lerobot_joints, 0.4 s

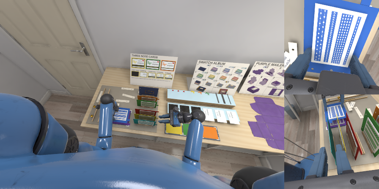R joints 6 -10 117 58 -107 99, 359 -62 178, -4 82 -57, 100 6 1, 22. L joints 14 -8 113 0 -105 -100, 375 290 72, 0 0 -100, -100 -8 0, 87. Torso joints 748. Base. Head 11 57. Camera 98 13 860, 53 11 -84, 20 -98 0
{"right_j1.pos": 5.8, "right_j2.pos": -9.7, "right_j3.pos": 116.5, "right_j4.pos": 58.2, "right_j5.pos": -106.5, "right_j6.pos": 98.6, "right_grip.pos": 24, "left_j1.pos": 14.4, "left_j2.pos": -7.6, "left_j3.pos": 112.9, "left_j4.pos": 0.2, "left_j5.pos": -105.3, "left_j6.pos": -100.0, "left_grip.pos": 92, "t1.pos": 747.6, "forward.pos": 0.0, "left.pos": 0.0, "turn_left.pos": 0.0, "pan.pos": 11.4, "tilt.pos": 57.2}

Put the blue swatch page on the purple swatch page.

{"right_j1.pos": 6.8, "right_j2.pos": -11.6, "right_j3.pos": 113.2, "right_j4.pos": 56.7, "right_j5.pos": -104.0, "right_j6.pos": 91.1, "right_grip.pos": 24, "left_j1.pos": 14.4, "left_j2.pos": -7.6, "left_j3.pos": 113.0, "left_j4.pos": 0.3, "left_j5.pos": -105.3, "left_j6.pos": -100.0, "left_grip.pos": 74, "t1.pos": 747.7, "forward.pos": 0.0, "left.pos": -0.1, "turn_left.pos": 0.0, "pan.pos": 11.3, "tilt.pos": 57.3}
